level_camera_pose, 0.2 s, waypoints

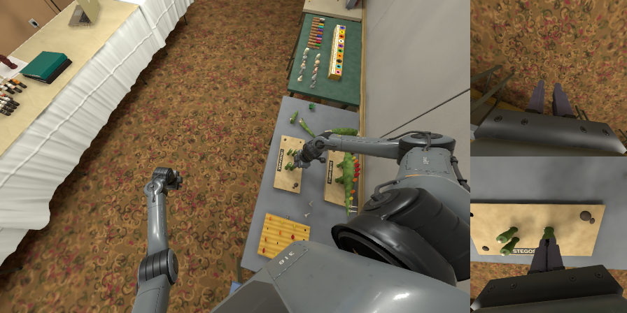R 370 894 297, 0 100 1, -5 1 -100, 6. L -318 886 177, 0 100 1, -7 -1 100, 20. Base. Camera 995, 0 93 36, 100 0 0
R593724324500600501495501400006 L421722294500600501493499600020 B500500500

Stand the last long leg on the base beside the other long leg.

R593725324500600500496500400000 L421722294500600500494500600020
